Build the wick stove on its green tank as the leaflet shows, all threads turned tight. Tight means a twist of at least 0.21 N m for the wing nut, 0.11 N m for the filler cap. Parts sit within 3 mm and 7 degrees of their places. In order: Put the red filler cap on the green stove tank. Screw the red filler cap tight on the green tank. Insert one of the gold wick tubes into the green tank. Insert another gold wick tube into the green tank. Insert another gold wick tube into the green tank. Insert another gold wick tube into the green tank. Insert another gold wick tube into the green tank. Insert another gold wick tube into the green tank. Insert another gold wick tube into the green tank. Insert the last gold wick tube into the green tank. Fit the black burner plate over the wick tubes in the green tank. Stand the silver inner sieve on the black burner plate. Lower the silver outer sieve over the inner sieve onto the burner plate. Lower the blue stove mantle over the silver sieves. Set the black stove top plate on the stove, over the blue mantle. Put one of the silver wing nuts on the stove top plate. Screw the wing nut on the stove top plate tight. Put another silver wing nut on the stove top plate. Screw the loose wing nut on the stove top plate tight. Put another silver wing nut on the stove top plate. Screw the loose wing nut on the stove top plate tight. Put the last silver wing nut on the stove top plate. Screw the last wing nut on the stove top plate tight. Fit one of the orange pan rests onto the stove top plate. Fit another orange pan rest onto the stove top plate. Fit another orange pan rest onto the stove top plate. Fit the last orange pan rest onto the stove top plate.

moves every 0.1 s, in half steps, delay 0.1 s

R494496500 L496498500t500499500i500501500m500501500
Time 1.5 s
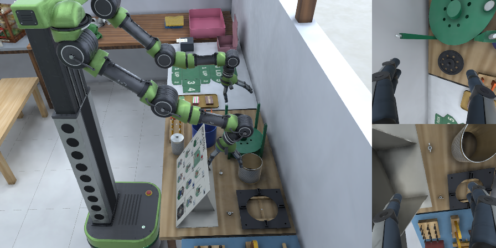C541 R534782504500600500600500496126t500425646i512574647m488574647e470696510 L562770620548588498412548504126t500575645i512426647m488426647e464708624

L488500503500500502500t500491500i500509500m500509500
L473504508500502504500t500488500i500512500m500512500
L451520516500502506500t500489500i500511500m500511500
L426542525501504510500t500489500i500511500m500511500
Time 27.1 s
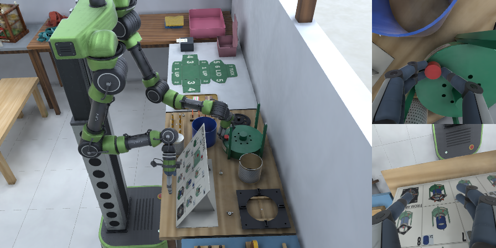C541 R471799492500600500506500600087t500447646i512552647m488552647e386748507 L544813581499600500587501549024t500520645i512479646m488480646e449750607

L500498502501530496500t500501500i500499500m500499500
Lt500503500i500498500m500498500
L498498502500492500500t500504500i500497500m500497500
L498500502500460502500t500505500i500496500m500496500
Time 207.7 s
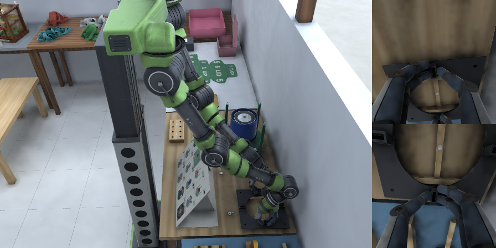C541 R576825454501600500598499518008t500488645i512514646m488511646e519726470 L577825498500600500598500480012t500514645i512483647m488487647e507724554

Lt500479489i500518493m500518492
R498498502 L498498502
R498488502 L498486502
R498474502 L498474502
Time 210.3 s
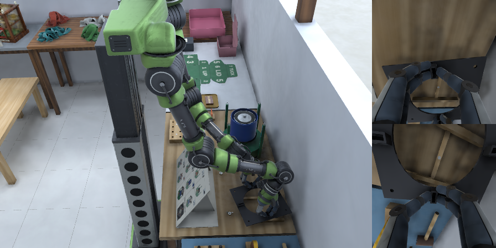C541 R578813460512599498587491549007t500488644i512513646m488510646e503733476 L565815501511599498599489513007t500512644i512486646m488489646e490733565

R505428482486468496500 L459448462487468494500
R500428445488486496500 L477446436488484496500
R495438419490500497500 L493458436494496499500
R496460429 L500476458498502500500
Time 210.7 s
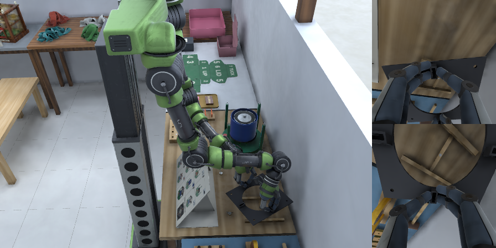C541 R579801455515599493577492563007t500488644i512513646m488510646e498734475 L559807494516598492594487530007t500512644i512486646m488489646e489732562

R498478459
R500490486498504500500 L497500504i500512495m500518492
Lt500481491i500501500m500524489
Lt500481490i500497502m500525488
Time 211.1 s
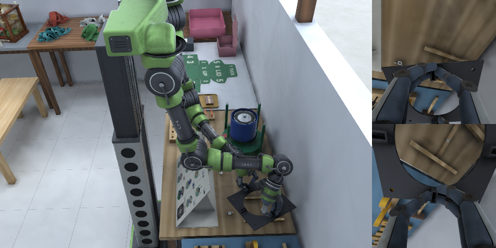C541 R579798448515598492578493562007t500488644i512513646m488510646e498734474 L560805489516598491595488529000t500510644i512498642m488487647e490731560

R500496502 L494502513
R502500514500498498500t500520491i500482492m500483493 L493506523502498500500
R504508531500494500500 L488512539502494500500
R505518549502492500500 L488518555504492501500m500526487
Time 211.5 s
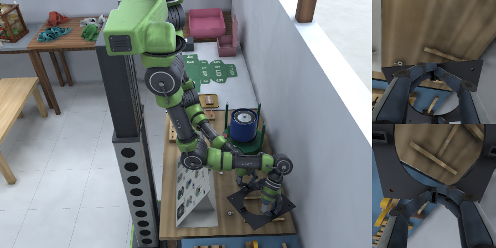C541 R579798449516598492578493562007t500488644i512513646m488510646e498734475 L559805490516598491595488530001t500509644i512496643m488487647e489732562

R504528559504494501500 L490526567506494501500
R503538553506502501500 L500534569508500503500
R500550540508512501500 L509542562512510504500
R497554520510524503500 L524544548514522504500
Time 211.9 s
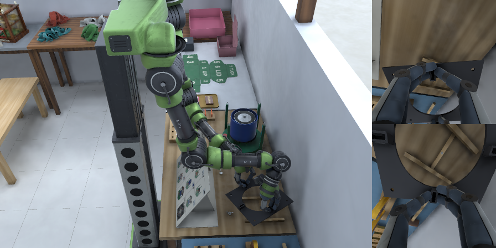C541 R579804459515599495577492564007t500488645i512513646m488510646e499734476 L559810500515599494594488532001t500509644i512496643m488487647e488733567

R494554501512534504500 L534540533514532504500
R492546485511540506500 L544532516511538506500t500482491m500527486
R491536477509542507500 L548524507511542510500
R490524472507544511500 L551514499508542511500
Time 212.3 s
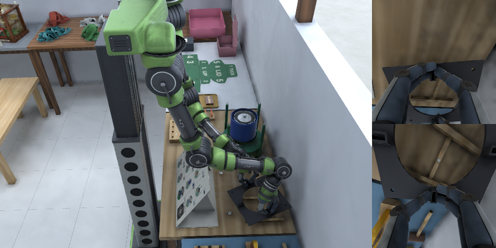C541 R578813460512599498586490550007t500488645i512513646m488510646e503733475 L564816503512599498598488516001t500509644i512496643m488487647e490733566

R490514474504542513500 L549508497508540511500i500498501
R491508479504536513500 L545504496507534511500
R492506483502528512500 L536504499505526511500
R493510489501520508500 L524508503503518508500
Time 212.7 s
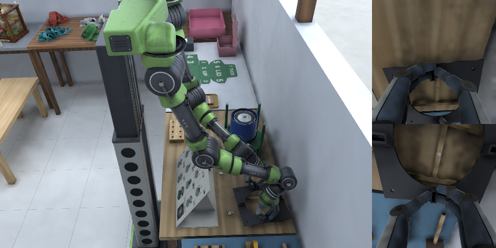C541 R577817456504600500596496526007t500488645i512513646m488510646e512730472 L574818501504600501599496490001t500509644i512495643m488487647e500729560

R495516493499512506500 L511516506
R497518495 L503522508500506502500
R496520497 L501522510m500528485
R496518497 L499524510
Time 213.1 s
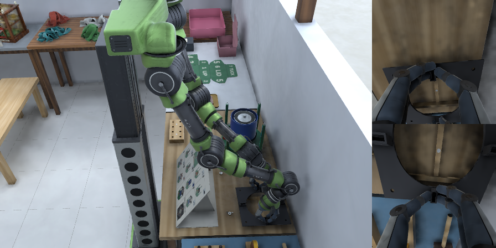C541 R576820455501600501598499520007t500488645i512513646m488510647e515728471 L576820500501600501599499484001t500509644i512495644m488487647e503727558

R496518497 L499524510500500498500
R496518497498502498500 L499522510
R496516497 L497520510i500498502
R496510497 L497514510
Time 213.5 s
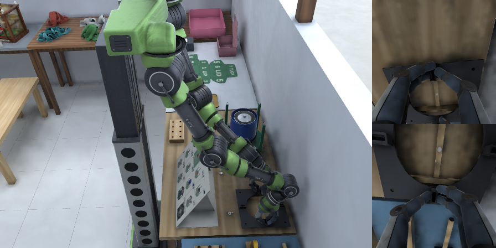C541 R576824455502600500598498520007t500488645i512513646m488510646e517727470 L576825500501600500599499483001t500509644i512495644m488487647e505726556

hold
Li500501500m500527486
hold
hold
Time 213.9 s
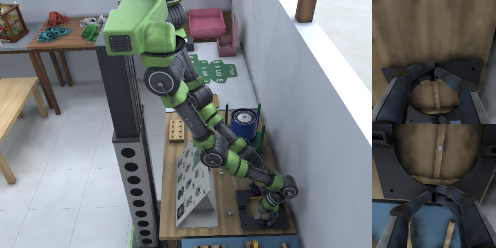C541 R576825454502600500598498520007t500488645i512513646m488510647e517727470 L576825500501600500599499483002t500509644i512493645m488487647e505725556

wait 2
Rt500510495i500490496m500491496 Lt500491496m500514495
Rt500499500i500499500m500499500 Lt500499500i500499500m500501500
Rt500498500i500501500m500501500 Lt500502500i500498500m500499500
Rt500498500i500503500m500503500 Lt500503500i500497500m500497500
Rt500497500i500503500m500504500 Lt500503499i500496500m500496500
R498496502t500492500i500508500m500511500 L497502508t500508500i500489501m500491501
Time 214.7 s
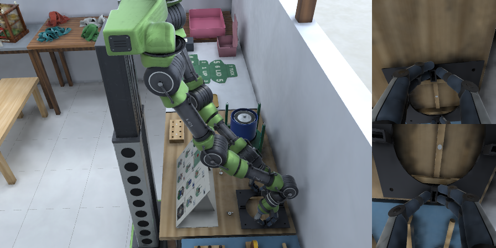C541 R576825454502600500598498519013t500485645i512517647m488513647e518727470 L576825501501600500599499483007t500513644i512491645m488486646e505726556

R497478504t500489501i500509500 L497482508t500512501i500487501m500487501
R497458504t500492501i500505500 L497456506t500509501m500486501
R498448502500502500500t500497500 L497422504t500505501m500493500
R496452501500506498500 L497398504i500497500m500501500
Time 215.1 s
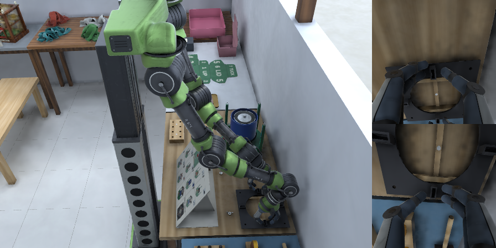C541 R576821454502600500598498519030t500476646i512524647m488522647e515728471 L577821501501600501599499483029t500523645i512479646m488474646e504727558

R498472498501514496500 L495380503
R501494496499524492500 L498372502500500502500
R505506495499534490500 L498376502
R503512494497542490500 L500388502
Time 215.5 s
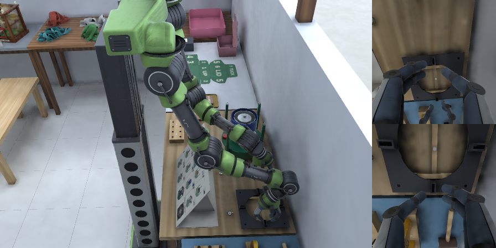C541 R577817453506600499600494507030t500476645i512523647m488523647e511730470 L576798501501600500599499483029t500524645i512477646m488477646e497731564

R503508496497546492500 L498414502500500502500
R500504500497546493500 L498438502
R500498500499548496500 L498464502
R498496500498548498500
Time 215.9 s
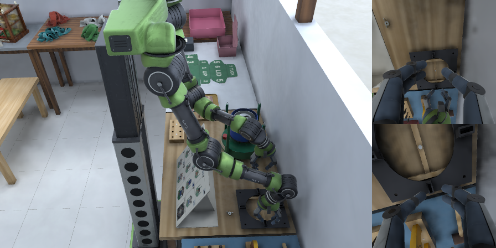C541 R577818453509599496597490479030t500476645i512523647m488523647e510730469 L576786501500600500599500483029t500524645i512477646m488477646e497731565

R498492502500548498500
R498488502500548498500
R497482504500548500500
R497480504500548500500
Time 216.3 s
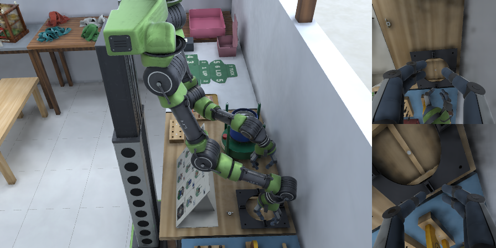C541 R577817452508599493587489451030t500476645i512523647m488523647e509731469 L576785501500600500599500483029t500524645i512477646m488477646e497731565

R497476504500546500500
R497476506502546500500
R497474506502548502500
R497472506502548502500
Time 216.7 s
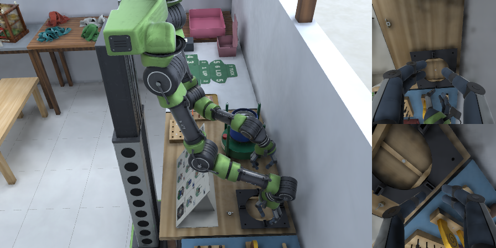C541 R577813453505599491569490429030t500476645i512523647m488523647e506731468 L576785501500600500599500483029t500524645i512477646m488477646e497731565

R497470506502548500500
R495468505502548500500
R495466507504548501500
R495464507504548501500
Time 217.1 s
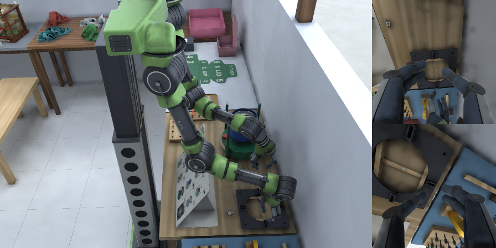C541 R577808454502600491549491413030t500476645i512523647m488523647e504732469 L576785501500600500599500483029t500524645i512477646m488477646e497731565

R497464508504546501500
R495464507504546501500
R497462508504548501500
R497460508504548501500
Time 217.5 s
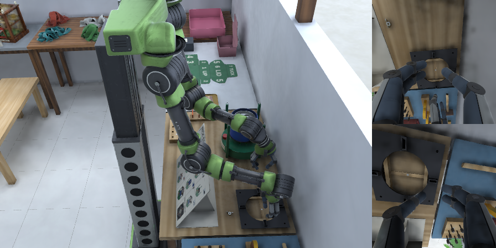C541 R576802455499600493522494403030t500476645i512523647m488523647e500733469 L576785501500600500599500483029t500524645i512477646m488477646e497731565

R495460509504548499500
R495460509504548499500
R495460509504548499500
R497460510504548499500
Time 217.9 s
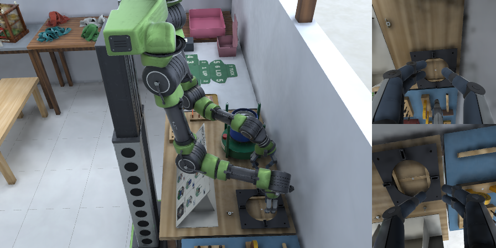C541 R576796456498600496493496400030t500476645i512523647m488523647e495735470 L576785501500600500599500483029t500524645i512477646m488477646e497731565

R497460510502546498500
R497460510502546498500
R496460512502548498500
R496462512502548498500
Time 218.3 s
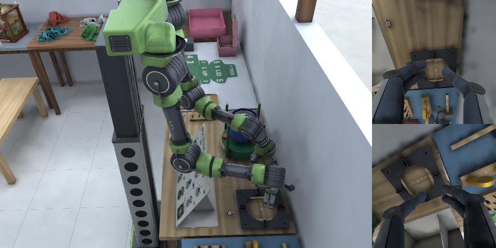C541 R576789457498600499465498406030t500476645i512523647m488523647e490736472 L576785501500600500599500483029t500524645i512477646m488477646e497731565

R496462512502548498500
R496462512500548498500
R496462512500548498500
R496464512500546500500
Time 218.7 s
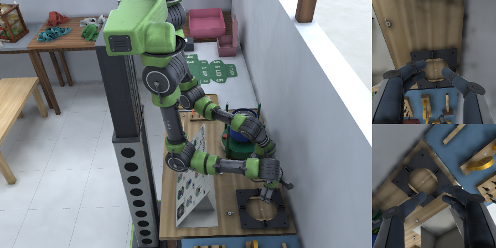C541 R575781459499600500436500423030t500476645i512523647m488523647e484736475 L576785501500600500599500483029t500524645i512477646m488477646e497731565

R499468510500542500500
R499472510500538500500
R499478508500530500500
R499484506500520498500
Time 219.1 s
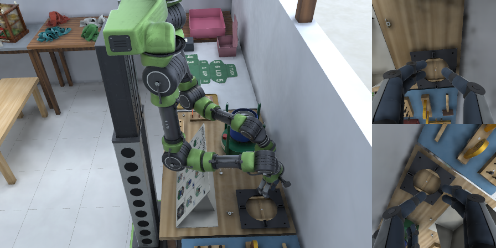C541 R575777461499600501421500439030t500476645i512523647m488523647e481737476 L576785501500600500599500483029t500524645i512477646m488477646e497731565

R497490504500512498500
hold
hold
hold
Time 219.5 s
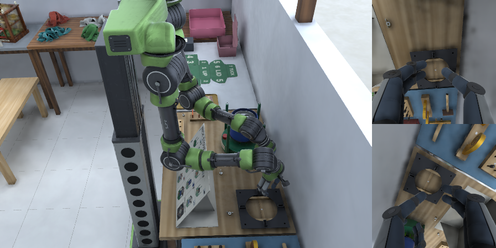C541 R575776461500600501417500445030t500476645i512523647m488523647e480737476 L576785501500600500599500483029t500524645i512477646m488477646e497731565

B500500499
B497503491
B492509476
B486515460
B481520447
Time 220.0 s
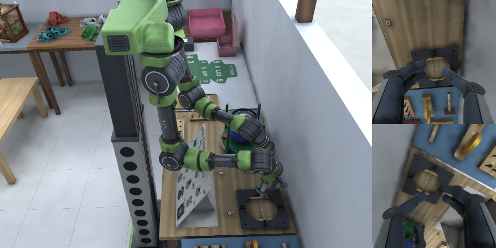C541 R570776457499600501414500449030t500476645i512523647m488523647e473737478 L573785497500600500598500479029t500524645i512477646m488477646e496731565

B478524438
B477526433
B478525433
B480523438
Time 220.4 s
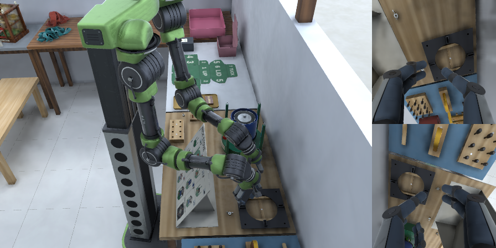C541 R547775449500600501407500463030t500476645i512523647m488523647e457737484 L556785488501600500593500463029t500524645i512477646m488477646e493731567

B483519447
B487514461
B493508477
hold
